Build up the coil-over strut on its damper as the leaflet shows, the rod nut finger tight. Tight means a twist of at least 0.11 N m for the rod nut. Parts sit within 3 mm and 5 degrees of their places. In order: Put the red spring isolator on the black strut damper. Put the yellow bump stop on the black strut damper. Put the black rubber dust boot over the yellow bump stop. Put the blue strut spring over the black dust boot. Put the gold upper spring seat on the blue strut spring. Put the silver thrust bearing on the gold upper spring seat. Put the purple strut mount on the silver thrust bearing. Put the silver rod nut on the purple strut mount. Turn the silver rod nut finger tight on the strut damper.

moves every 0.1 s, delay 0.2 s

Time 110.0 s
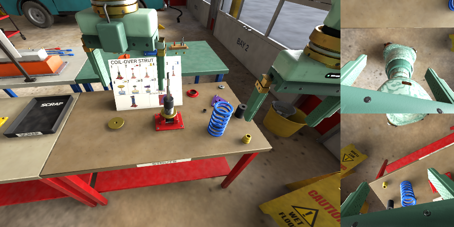C546 R555556296500600500401500512110e619518266 L480546313500600501599500488110e412498295 E506546

hold
L498502501
L496507504500498500500
L491515509500496500500
L486523515500495500500
L481531519500494499500
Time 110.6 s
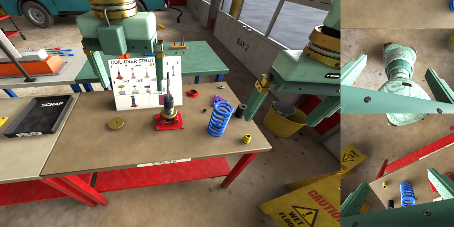C546 R555556296500600500401500512110e619518266 L479548315500600501599500490110e411499296 E506546

R499499499 L478536522500492500500
L477538524500491500500
L477538524501491500500
L477538524501492500500
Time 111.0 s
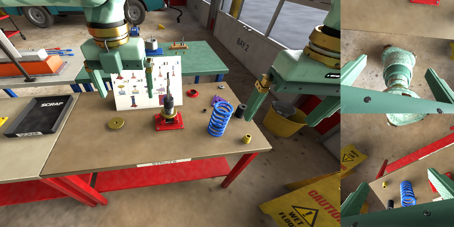C546 R555556296500600500401500512110e619518266 L473559322500600500600500498110e405507298 E506546

L477538524501492500500
L478538524501492500500
L478537523501492500500
L481533520500492500500
